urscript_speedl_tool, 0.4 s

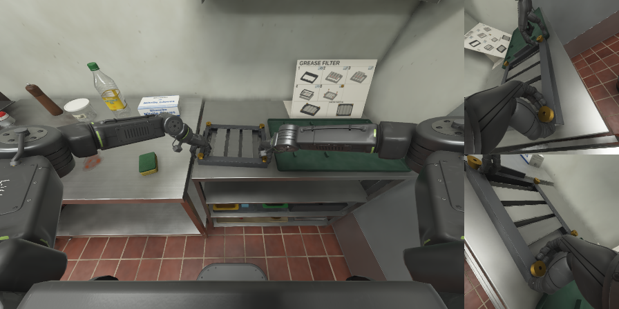R 140 519 404, 4 99 -12, -29 13 95, 35, tips 12 15 104, 20 63 105, 5 63 105, -8 34 50, -18 33 46. L -136 519 423, -12 99 -4, -92 -13 -37, 35, tips 14 -15 104, 20 -62 105, 5 -63 105, -8 -34 51, -18 -33 46. Base. Head 0 50. Camera 575, 0 77 63, 100 0 0

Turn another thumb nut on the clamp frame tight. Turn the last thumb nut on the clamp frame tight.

speedl(in_tool([0.000, 0.000, 0.002, 0.00, -0.19, -1.75]), a=5) # right
rq_move(175) # right
set_thumb([0.000, 0.014, 0.000]) # right
set_index([0.000, -0.013, 0.000]) # right
set_middle([0.000, -0.012, 0.000]) # right
set_ring([0.000, 0.000, 0.010]) # right
set_little([0.001, 0.000, 0.010]) # right
speedl(in_tool([0.001, 0.000, 0.001, -0.01, 0.19, -1.75]), a=5) # left
rq_move(170) # left
set_thumb([-0.004, -0.011, 0.000]) # left
set_index([0.000, 0.009, 0.000]) # left
set_middle([0.003, 0.008, 0.000]) # left
set_ring([-0.001, 0.000, 0.009]) # left
set_little([0.000, 0.000, 0.007]) # left
set_base([0.000, 0.000, 0.000])
set_head([0.00, 0.00])
